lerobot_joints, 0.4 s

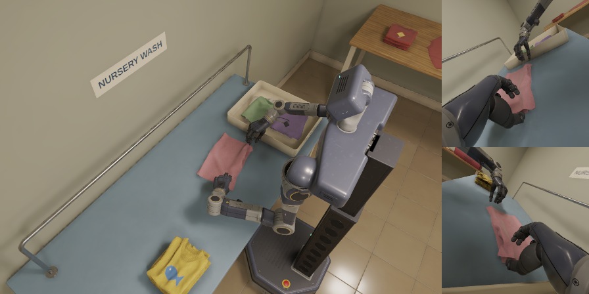R joints 77 47 -101 75 117 -57 -89, 439 -179 852, 8 42 -90, 36 83 42, 40, tips 15 19 124, 24 74 125, 6 74 125, -10 40 66, -22 39 59. L joints 35 2 -13 87 -117 91 93, 401 135 849, 10 -42 -90, -39 82 -42, 40, tips 15 -19 124, 24 -74 126, 6 -74 125, -10 -40 66, -21 -39 59. Torso joints 654. Base. Camera -5 851 2218, 33 -52 -79, -83 -56 3
{"right_j1.pos": 76.7, "right_j2.pos": 46.8, "right_j3.pos": -101.3, "right_j4.pos": 75.3, "right_j5.pos": 116.8, "right_j6.pos": -56.7, "right_j7.pos": -88.9, "right_grip.pos": 42, "right_thumb_x.pos": 14.9, "right_thumb_y.pos": 19.3, "right_thumb_z.pos": 124.5, "right_index_x.pos": 23.6, "right_index_y.pos": 74.4, "right_index_z.pos": 125.4, "right_middle_x.pos": 6.0, "right_middle_y.pos": 74.5, "right_middle_z.pos": 125.2, "right_ring_x.pos": -9.9, "right_ring_y.pos": 40.4, "right_ring_z.pos": 65.8, "right_little_x.pos": -21.7, "right_little_y.pos": 39.2, "right_little_z.pos": 59.2, "left_j1.pos": 34.8, "left_j2.pos": 2.1, "left_j3.pos": -12.7, "left_j4.pos": 86.6, "left_j5.pos": -117.3, "left_j6.pos": 90.7, "left_j7.pos": 93.4, "left_grip.pos": 42, "left_thumb_x.pos": 14.8, "left_thumb_y.pos": -18.9, "left_thumb_z.pos": 124.4, "left_index_x.pos": 24.1, "left_index_y.pos": -74.3, "left_index_z.pos": 125.8, "left_middle_x.pos": 6.0, "left_middle_y.pos": -74.2, "left_middle_z.pos": 125.4, "left_ring_x.pos": -9.7, "left_ring_y.pos": -40.0, "left_ring_z.pos": 66.4, "left_little_x.pos": -21.0, "left_little_y.pos": -39.3, "left_little_z.pos": 59.1, "t1.pos": 654.5, "forward.pos": 0.0, "left.pos": 0.0, "turn_left.pos": 0.0}

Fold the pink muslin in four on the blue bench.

{"right_j1.pos": 74.5, "right_j2.pos": 49.1, "right_j3.pos": -102.5, "right_j4.pos": 78.3, "right_j5.pos": 116.3, "right_j6.pos": -53.4, "right_j7.pos": -85.0, "right_grip.pos": 48, "right_thumb_x.pos": 14.9, "right_thumb_y.pos": 15.3, "right_thumb_z.pos": 124.4, "right_index_x.pos": 23.6, "right_index_y.pos": 78.4, "right_index_z.pos": 125.4, "right_middle_x.pos": 6.0, "right_middle_y.pos": 78.5, "right_middle_z.pos": 125.2, "right_ring_x.pos": -9.9, "right_ring_y.pos": 40.5, "right_ring_z.pos": 65.3, "right_little_x.pos": -21.6, "right_little_y.pos": 39.2, "right_little_z.pos": 59.3, "left_j1.pos": 35.8, "left_j2.pos": 3.8, "left_j3.pos": -11.8, "left_j4.pos": 86.9, "left_j5.pos": -117.5, "left_j6.pos": 93.1, "left_j7.pos": 94.6, "left_grip.pos": 47, "left_thumb_x.pos": 14.8, "left_thumb_y.pos": -15.9, "left_thumb_z.pos": 124.4, "left_index_x.pos": 24.1, "left_index_y.pos": -78.3, "left_index_z.pos": 125.8, "left_middle_x.pos": 6.0, "left_middle_y.pos": -78.2, "left_middle_z.pos": 125.4, "left_ring_x.pos": -9.8, "left_ring_y.pos": -40.0, "left_ring_z.pos": 66.4, "left_little_x.pos": -21.6, "left_little_y.pos": -39.4, "left_little_z.pos": 59.0, "t1.pos": 655.5, "forward.pos": 0.0, "left.pos": 0.1, "turn_left.pos": 0.0}
